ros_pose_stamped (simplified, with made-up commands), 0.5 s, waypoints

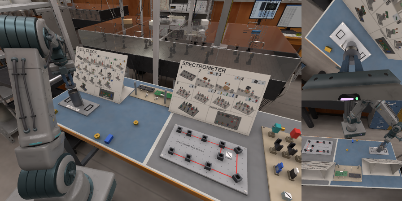R 525 257 165, 0 0 -100, 61 -80 0, 15. Base. Camera -78 -333 595, 77 16 -62, 19 -98 -1
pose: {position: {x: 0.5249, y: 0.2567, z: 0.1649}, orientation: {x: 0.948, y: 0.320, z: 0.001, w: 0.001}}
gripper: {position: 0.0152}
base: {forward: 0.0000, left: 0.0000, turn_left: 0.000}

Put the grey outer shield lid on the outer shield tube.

pose: {position: {x: 0.5263, y: 0.2581, z: 0.1459}, orientation: {x: 0.947, y: 0.320, z: 0.003, w: 0.000}}
gripper: {position: 0.0097}
